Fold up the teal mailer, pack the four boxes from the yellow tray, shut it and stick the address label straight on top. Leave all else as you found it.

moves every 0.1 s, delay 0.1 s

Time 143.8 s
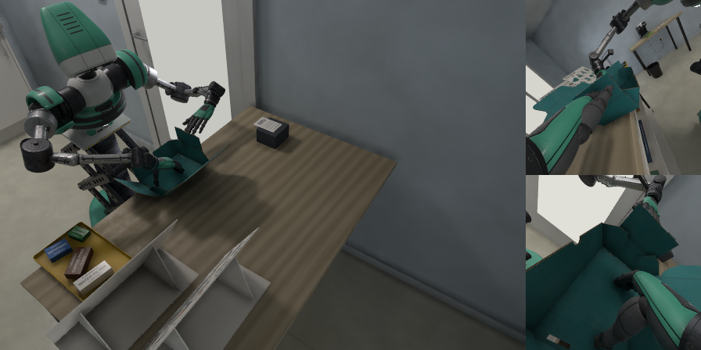C543 R390772538502600501558497581096t516490623i521606624m504606625r487607621l472605602e298705498 L417757595483593467542538583027t555396574i526361603m504346601r483355597l460377585e386757683

L487507477
L487509479
L488511480m501501501
L491509486i500501500m501502502
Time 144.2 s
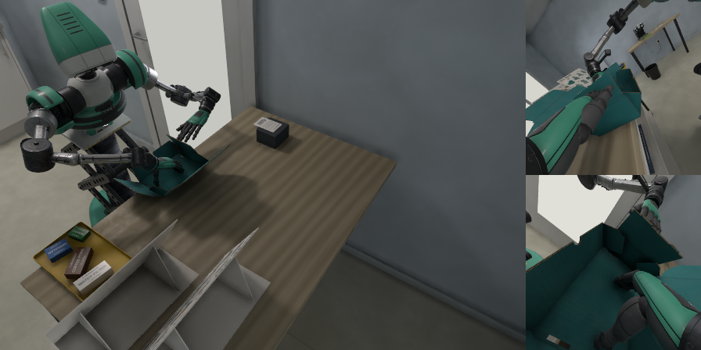C543 R390772538502600501558498581096t515490623i521606624m504606625r487607621l472605602e299705498 L411760587482592466542538582029t555396574i526359600m504345600r483355597l460377585e386759679

L497505493i501497496
hold
L501502499
Rm498501502 Lm501502502
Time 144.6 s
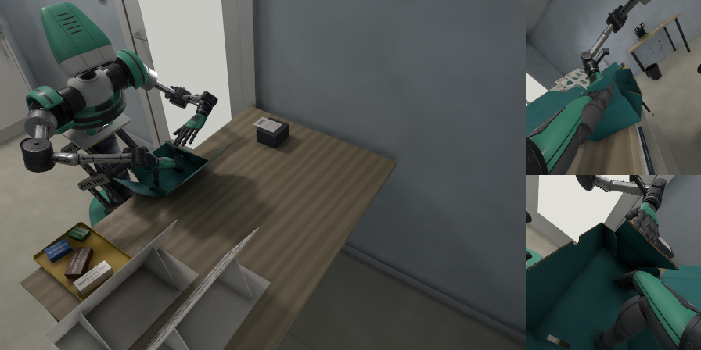C543 R390772538502600501558498581096t515490623i521606624m504606625r487607621l472605602e299705498 L410761584482592466542539582028t555396574i527359600m504346601r483355597l460377585e385760679

Li500501500
Li500497496m501502503
L505499504m501502503
L513493516
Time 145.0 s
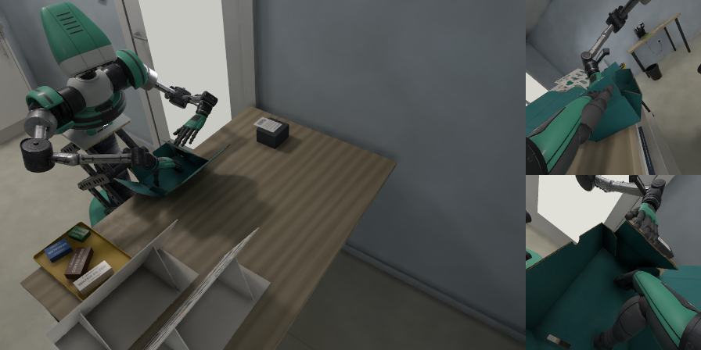C543 R390772538502600501558498581096t515490623i521606624m504606625r487607621l472605602e298705498 L410760585482592466542539582028t555396574i526359601m504346601r483355597l460377585e385760679

L521489528
L525491534i500501500m501503503
L526496536i500498497
L526503536
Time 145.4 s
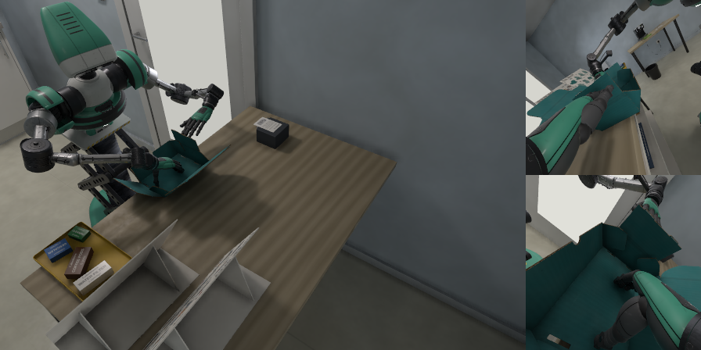C543 R390772538502600501558498581096t515490623i521606624m504606625r487607621l472605602e298705498 L420757599483592466542538582026t555396574i526361602m505349604r483355597l460377585e386756684

L526509535
L525516533i501496495m500499499
R500509498 L524515533m499498498
R502503495 L522504536m499498498
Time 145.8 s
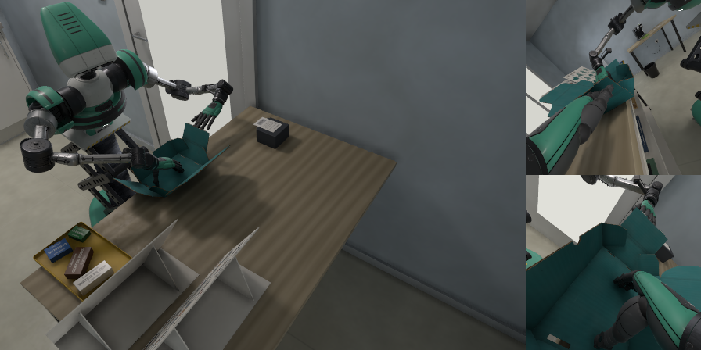C543 R390772538502600501558498582096t516491623i521606624m504607626r487607621l472605602e298705498 L430762613482592466542538582028t555396574i527359601m505348603r483355597l460377585e386754689

R506500491m498501501 L521490536i500501500
R511499486 L521479532i500497496
R513500483t499497500m499498500 L520471523e515477505
R513500482t499496500m500498500 L518463509e519472502
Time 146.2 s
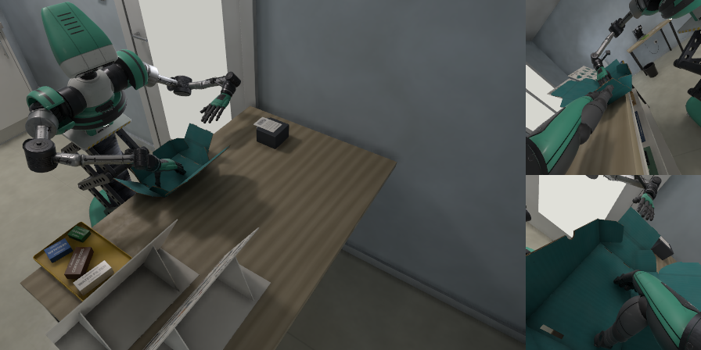C543 R394771532500600500558500582096t515490623i521606624m503609626r487607621l472605602e301705499 L439753625482592466542538582028t555396574i526360601m504347602r483355597l460377585e389748692

R513500484m500497500 L514465499e518476497
R514501487 L507479496e511488496
R515501489 Li500501500
R515501490m501499499 Li500497496
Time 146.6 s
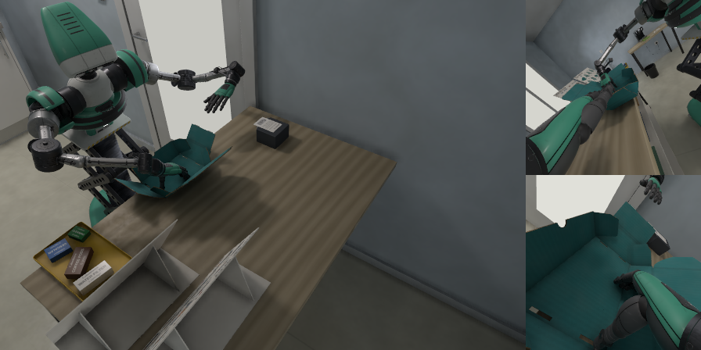C543 R399771527500600500558500582096t515488623i521606624m503607626r488607621l472605602e306707501 L441745624482593467542538582028t555396574i526360601m504347602r483355597l460377585e394741691

R515501490
R515500490r499499500
R515500490m501501500e515500509
R515500490r499499501 Li500501500
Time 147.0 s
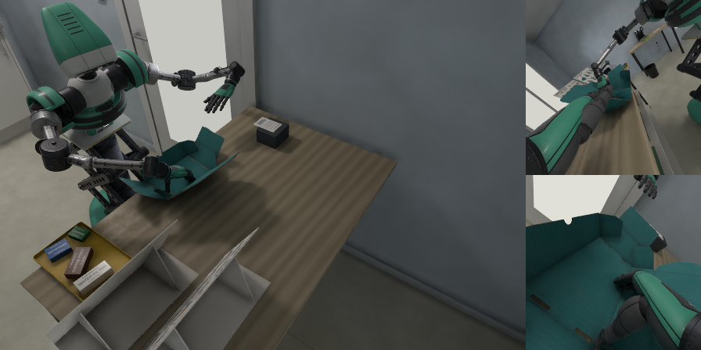C543 R405771523500600500558500582096t515488623i521606624m504606625r488607621l472605602e312708504 L441745624483593467542538582028t555396574i526359600m504347602r483355597l460377585e394741691

R510500493 L500498494502500499500i501497497
R497501502 L501491479505501497500
R485501510 L502484465508502496500
R479500512 L501481459510503495500i500500499
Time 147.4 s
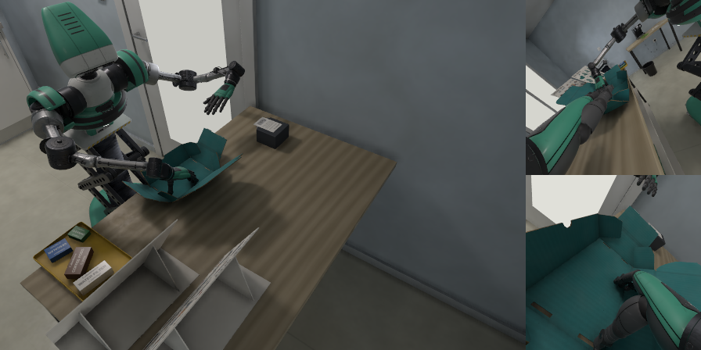C543 R405771523500600500558500581096t515488623i521606624m504607625r487606622l472605602e312708504 L442742616485595473545531584029t555396574i527358599m504347602r483355597l460377585e398739686

R482500511 L501481458510503494500i500500499
R490500507r501500499 L501481458510502494500i500500499e519480467
L502484465508501495500i500497496e516478475
L501491480504501497500e508485488
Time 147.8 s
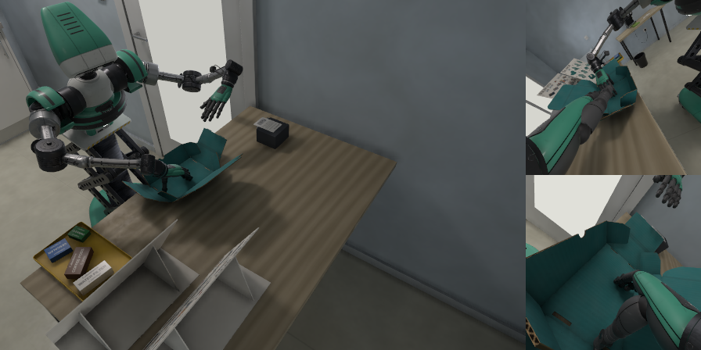C543 R400771526500600500558500581096t515488623i521606624m504607625r488606622l472605602e307707501 L442735601492599487549515586027t555396574i526360602m504347602r483355597l460377585e406731672

Rr500501500 Le502496497
hold
hold
hold
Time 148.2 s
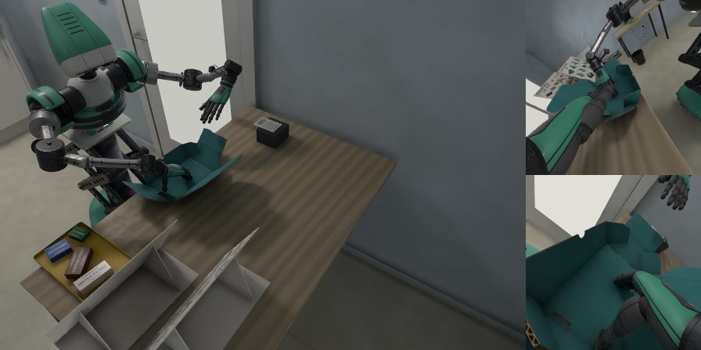C543 R400771526500600500558500581096t515488623i521606624m504607625r488607621l472605602e307707501 L442734599493599488550514585028t555396574i526360601m504347602r483355597l460377585e407730672

hold
R500501499m499500500 L499500501
hold
Rm499499501
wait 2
Lt502501501i500498497
Lt516514508i499504504m500504504r500501501
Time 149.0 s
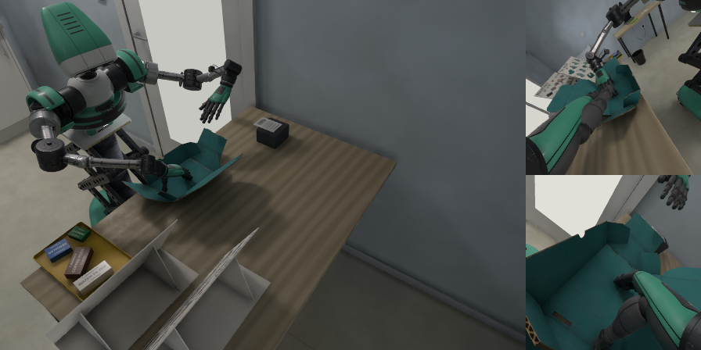C543 R400771526500600500558500582096t515488623i521606624m504607625r488607621l472605602e307707501 L442734599493599488550514585028t555396574i526360601m504347602r483355597l460377585e406731672

Lt523541526i497517514m500518514r501509508l502502503
Lt506570541i496523517m500533520r503517514l505507509
Lt466588542i497522513m499533516r504523517l509514514
Lt445576525i498516508m500527509r503527515l509515513
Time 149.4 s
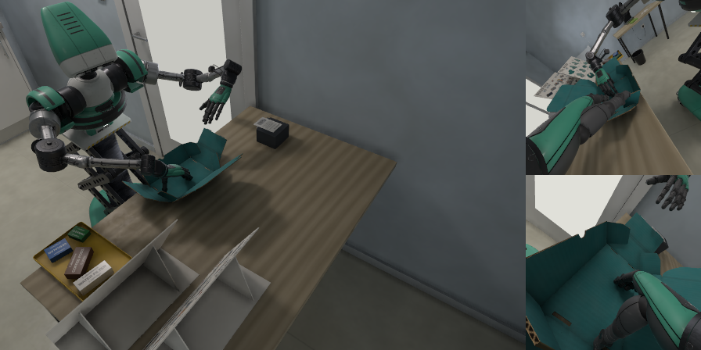C543 R400771526500600500558500582096t515488623i521606624m504607626r488607621l472605602e307707501 L442734599493599488550514585056t574449609i523382619m504373620r485368609l463382591e406731672

Rm499498500 L500499500t452546507m500515503r502519509
Lt475522497m500508501r501513505l503506504
Lt489509497
L500500498500501500500t495502499i500503501m500503500r500505501l501502502
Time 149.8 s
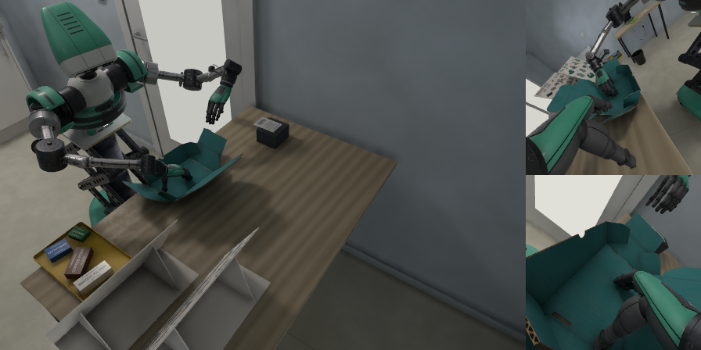C543 R400772526500600500558500582096t515488623i521606624m504607625r488607621l472605602e307707501 L442734599493599488550514585096t519509624i521394624m504393625r487392621l471396602e406730672

L501500493498503499500m500503500
L501500488496505498500t499496501i500504501m500504500r500504500l501503502
L502500486496506498500i500503501m500504500r500503500
Rm500498500 L502499486496506498500t499495501i500505500m500504500r500504500l500503501
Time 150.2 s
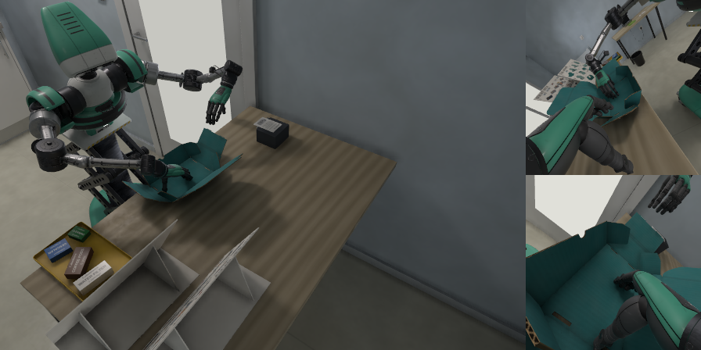C543 R400772526500600500558500582096t515488623i521606624m504607625r488607621l472605602e307707501 L442734596494599485554516582096t516509624i521398625m504397625r487397622l472399604e407730668

L502499486496506498500t499493502i500503501m500501501r500503500l500502501
L502500486495506498500t500498500i500500499m500501500r500501500l500499500
Rm500498501 L502500486495507498500t500497500i500503500m500505500r500504500l500499500
L502500487495506499500t500493501i500504501m500503500r500505500l500504502
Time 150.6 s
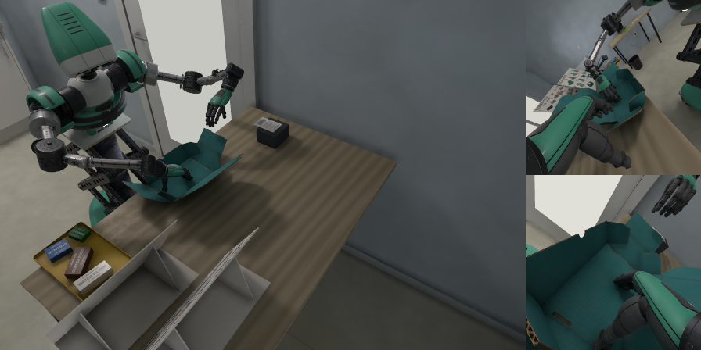C543 R400772526500600500558500581096t515488623i521606624m504607625r488607621l472605602e307707501 L443734590494598479562520576088t515504625i521401626m504400625r487400622l472400604e408730663

L502500487496506499500t500501500i500501500m500501500r500501500l500501501
L502499487496506499500t500498499i500503499m500504500r500504500l500504502
L502499486495506498500t500500499i500501499r500505500l500504502
L502500486495506499500t500494500i500503500m500505500l500505502
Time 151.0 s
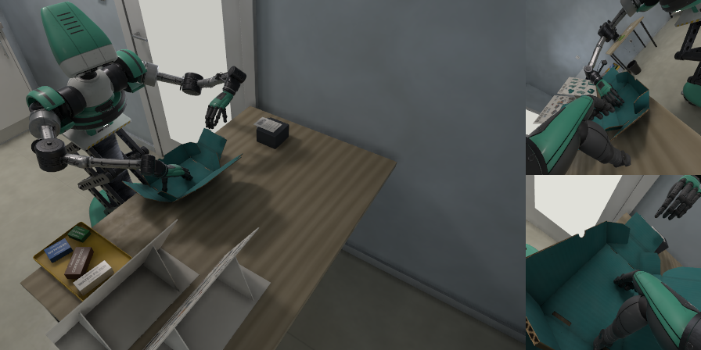C543 R400772526500600500558500581096t515488623i521606624m504607625r488607621l472605602e307707501 L444734584493596474569523569081t515501625i521406626m504405625r488405622l472404607e408729657

L503500486495506499500t500496500i500505500m500505500r500505500l501504502
L503500487495506499500t500496500m500505500r500505500l501504501
L503499487495506499500t500497500i500504500m500505500r500505500l500504501
Rm499497501 L502500487496506499500t500497500i500505500m500505500r500505500l500504500
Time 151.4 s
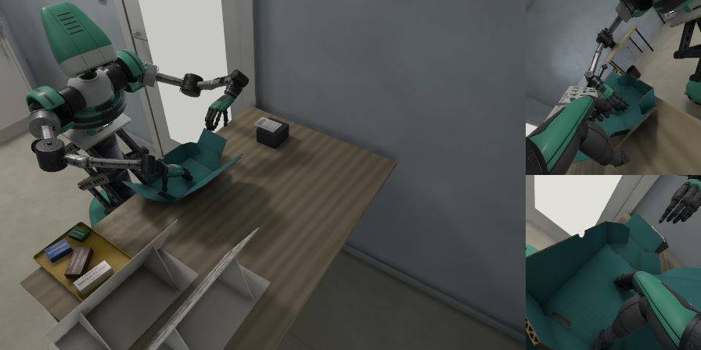C543 R400772526500600500558500581096t515488623i521606624m504607625r488607621l472605602e307707501 L445734578492594467575528560069t515495625i521411625m504412625r488413622l473413610e409727651

L502500486496505500500t500497500m500505500r500504500l499501499
L502500486495505500500t500493500i500504500m500505500r500505500l499499499
L503500486495506500500t500497500i500505500m500505500r500504500l499497498
L503501487495506499500t500497500i500505500m500505500r500505500l499501498
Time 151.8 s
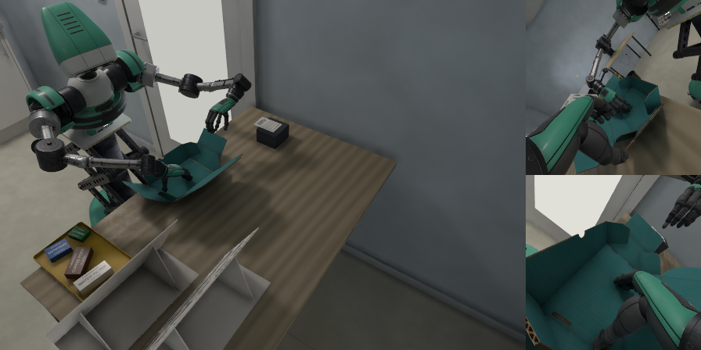C543 R400771526500600500558500581096t515488623i521606624m504606625r488607621l472605602e307707501 L445734573489592462579531553059t515491625i521415626m504417625r488418622l473418611e409723644

L502502486496505500500t500497500i500505500m500505500r500504500l499503498
L501506485496504500500t500492500i500505500m500505500r500505500l499492498
L499512484497503500500t500496500i500505500m500504500
L498520484498502500500t500496500i500505500m500504500r500504500
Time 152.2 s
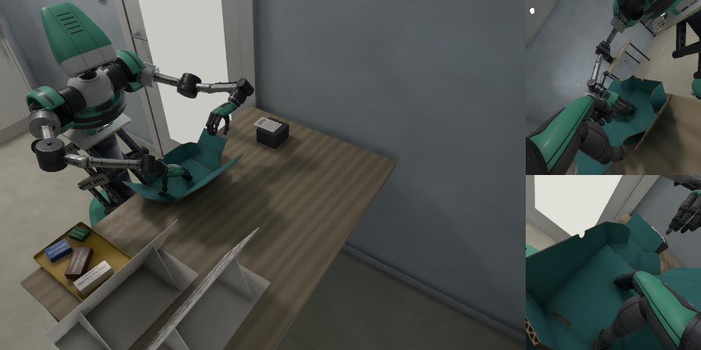C543 R400771526500600500558500582096t515488623i521606624m504606625r488607621l472605602e307707501 L445736566486589457583534544046t515484625i521423626m504424625r488424622l472411609e408720638

L497526484t500496500i500504500
L496528486t500495500i500503500m500503500r500502500
L496525488t500498500m500501500
L497521490t500490498i500506499m500504499r500501500
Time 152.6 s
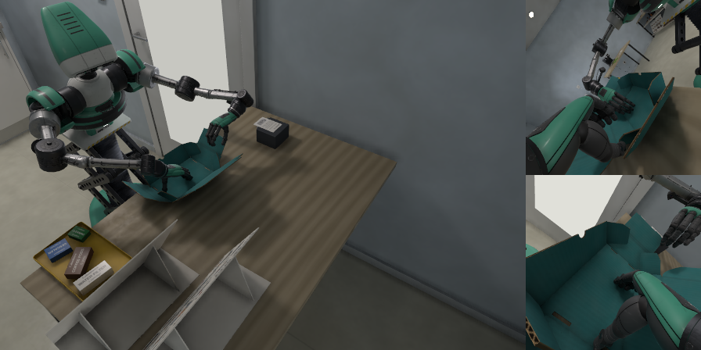C543 R400771526500600500558500582096t515488623i521606624m504606625r488607621l472605602e307707501 L444746561485589457583535543038t515481625i521427626m504427625r488426622l472409609e406722634

Rm500498500 L498518491t500498500i500501500m499500500l501507501
L498516492i500499500l501516500
L497515492l500514500
L498512493
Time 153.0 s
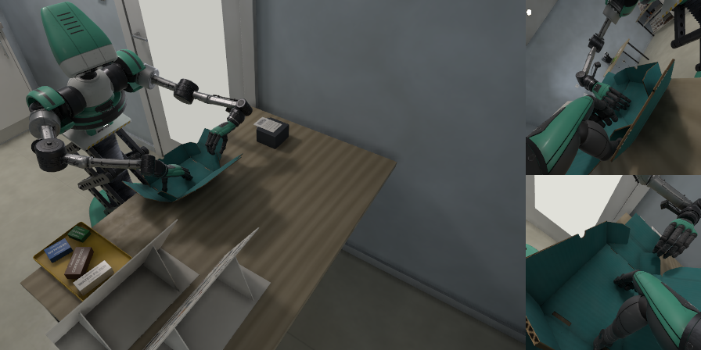C543 R400772526500600500558500581096t515488623i521606624m504607625r488607621l472605602e307707501 L443753557485589457583535543035t515478625i521428625m504428625r488427622l473422610e404724631

L499507497
Rm500497501
Lm501500500
Lt500499500r500502500l500502500
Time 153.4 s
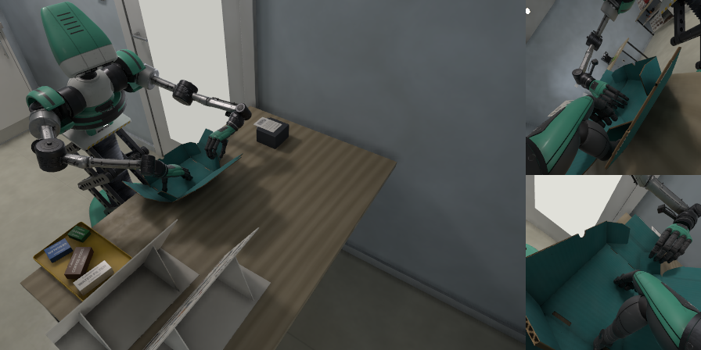C543 R400772526500600500558500581096t515488623i521606624m504607625r488607621l472605602e307707501 L443756556486589457583535543035t515478625i521428625m504428625r488427622l472425609e404724630

Lt500492498i500504499m500502499
Lt501484496i500508499m500504499r500505500l500505500
Lt502475492i500513497m500507498
Lt500503502i500500501m500502501
